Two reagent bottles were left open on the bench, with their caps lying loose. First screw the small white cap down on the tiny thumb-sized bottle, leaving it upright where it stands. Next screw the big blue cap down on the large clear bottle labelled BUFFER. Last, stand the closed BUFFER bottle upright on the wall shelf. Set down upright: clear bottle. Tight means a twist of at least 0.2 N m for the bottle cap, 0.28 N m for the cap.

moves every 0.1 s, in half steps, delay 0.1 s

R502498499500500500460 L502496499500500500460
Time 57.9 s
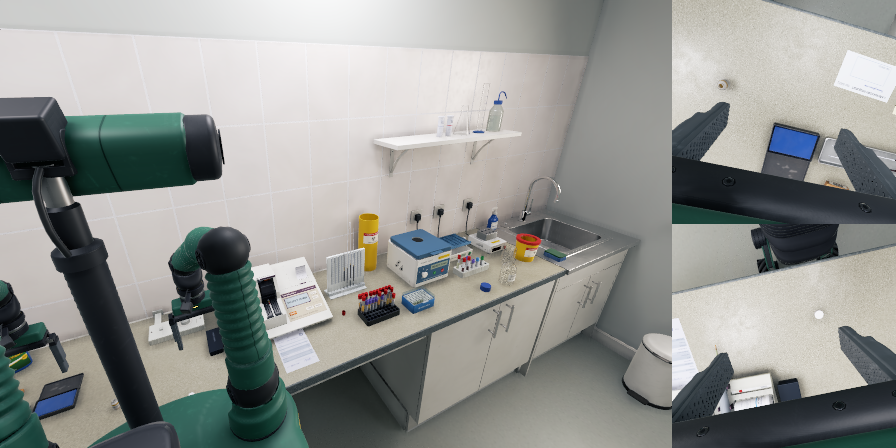C525 R401677430500600500411500453110e448573379 L301680400500600500411500454110e349578348

R502500499498504501460 L510500502500502500460
R504504500493510504460 L521506505500508500460
R507512501486522507463 L542516513500516500460
R511520504479534511500 L565528519500524500471
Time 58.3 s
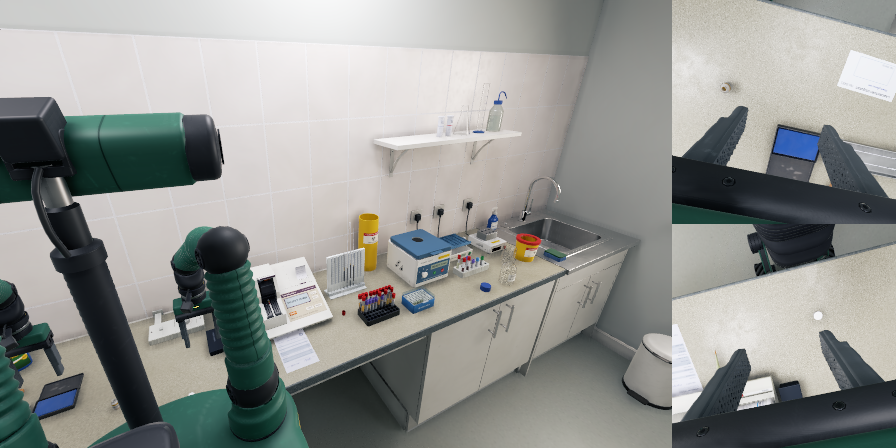C525 R401678430498600497409497458066e448573380 L304681401500600500410500457067e350578348

R513526507470544512500 L582538526500532500500
R513530509467550514500 L594542532500536500500
R513530509465554515500 L597544532500538500500
R511530508465554515500 L598544532500538500500
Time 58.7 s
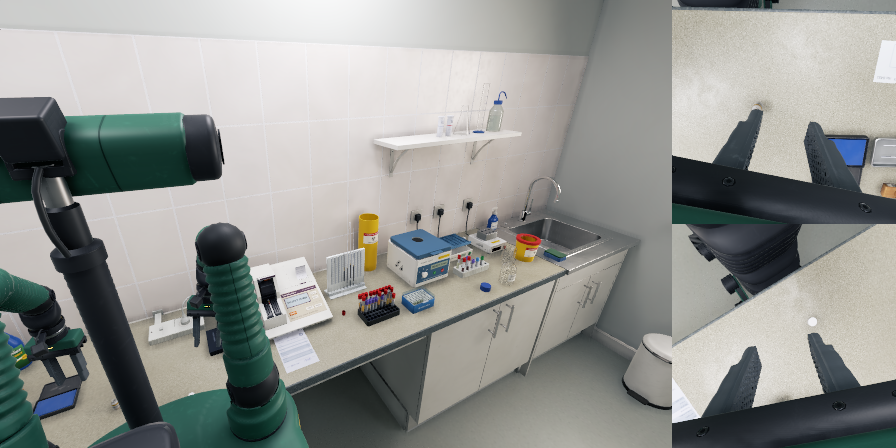C525 R403684432486596478402483491050e445575388 L321690407500600499402500479045e353578350

R511530508466554517500 L598544532502538499500
R510530511466554517500 L598544532502538499500
R511528513465554515500 L597544530502538499500
R510528511465554515500 L596544531502536499500
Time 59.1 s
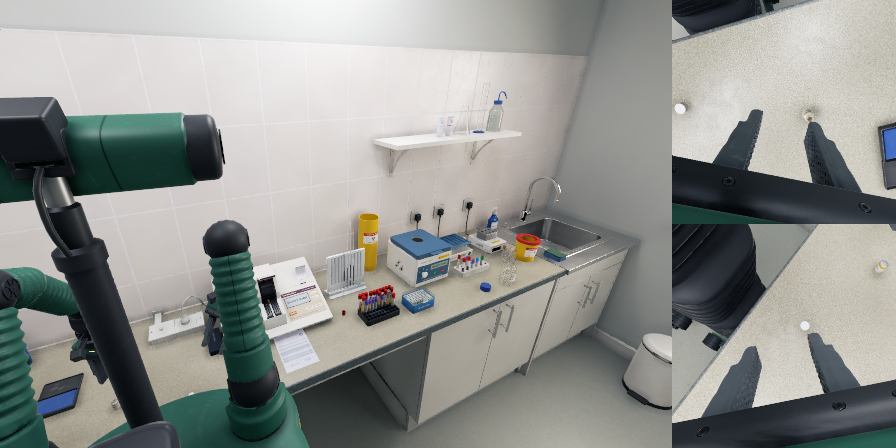C525 R405691434463586465409476535050e443579400 L341700413500600500400500506045e355579356

R509528513465554515500 L594544532502536499500
R509528513465554515500 L594544532500538500500
R510526515465554515500 L588542528500538500500
R510526515465554515500 L579542523502536499500
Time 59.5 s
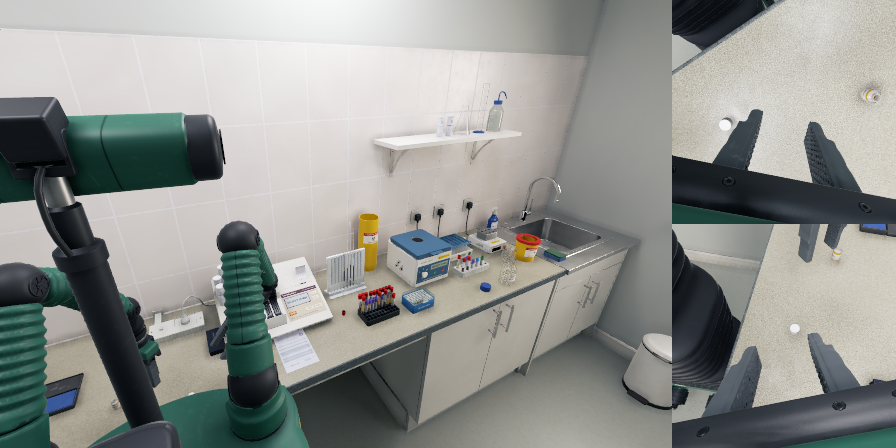C525 R406698437440571463433481572050e444585414 L360710420499600499406500533045e358583365

R508526516467552514500 L569540522502536499500
R507524514471548514500 L561540519502536499500
R506518513477538512500 L553538516502536499500
R505510506484526508500 L546534513501532497500
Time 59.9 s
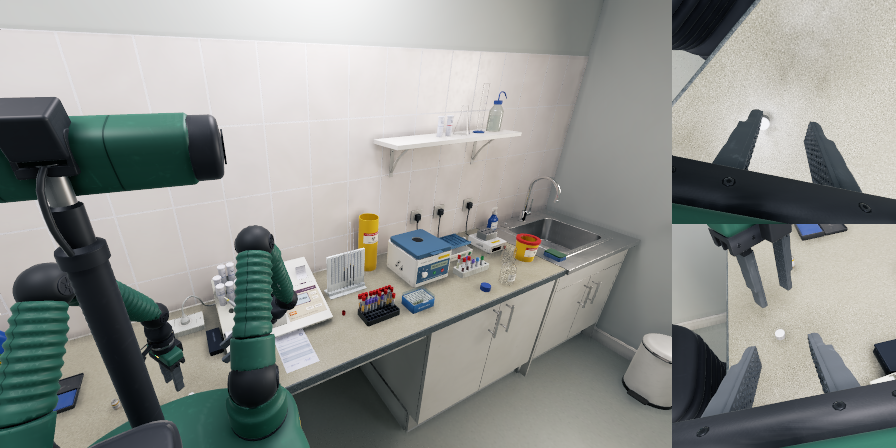C525 R408703441422556473464495593050e450593425 L374719425499600500417500556045e362590375

R502504504492514502500 L538526510502526499500
R499500498 L525518505502518499500
R498498496500502500500 L513508503500510500500
R498496496
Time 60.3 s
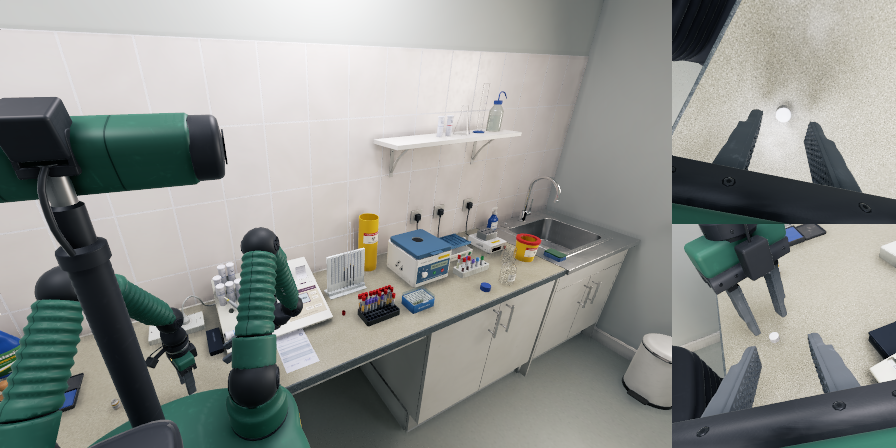C525 R409705442419553477473500596050e452596429 L382724427500600500428500569045e365594381

hold
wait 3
L498496496
R499494494 L497494495
hold
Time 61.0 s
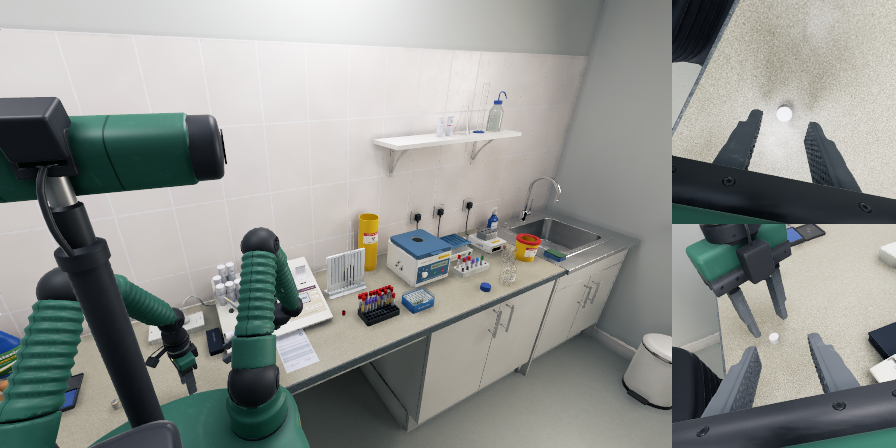C525 R409705442418553477473500596050e452596429 L382724428500600500429500570045e365595381

hold
hold
hold
L499506498502500499489
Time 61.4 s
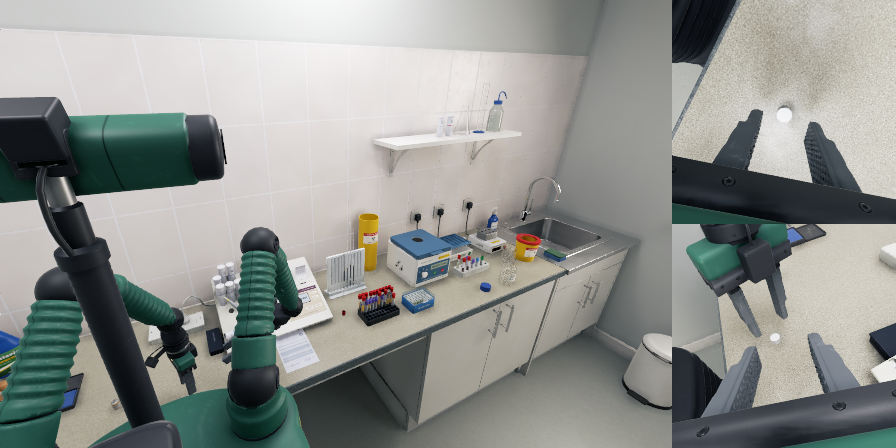C525 R409704442418553478473500596050e452596428 L382724427500600500429500570045e365595381

L499516498
L498530496
L499536498
L499534498
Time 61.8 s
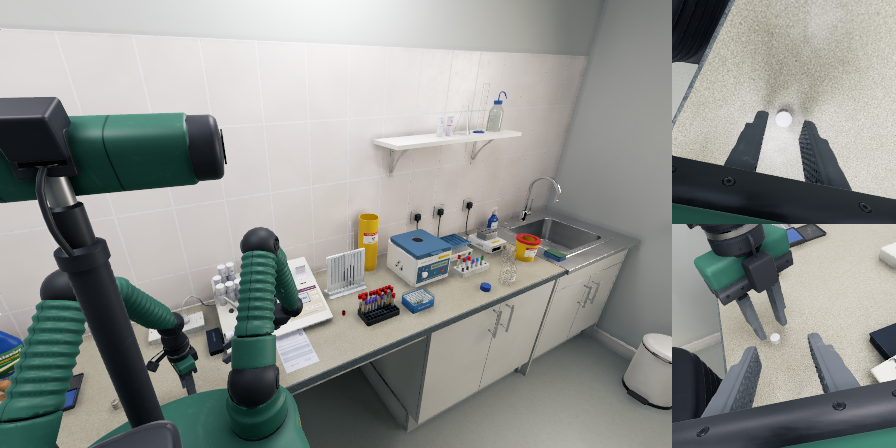C525 R409704442418553478473500596050e452596428 L381729427500600500429500570034e365597383

L499526498
L499518498
L499510498
L499502498
